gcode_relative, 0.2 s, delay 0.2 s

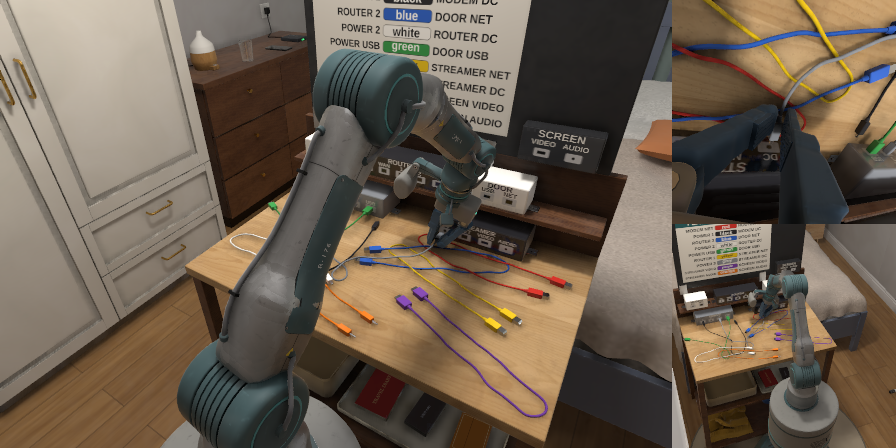R 628 -103 28, 14 23 -96, 15 96 25, 10. Base. Camera -217 -268 645, 74 37 -56, 42 -91 -5

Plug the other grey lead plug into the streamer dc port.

G91 G1 X4.5 Y-1.2 Z0.3 A0.1 B0.4 C-0.1 S5.5
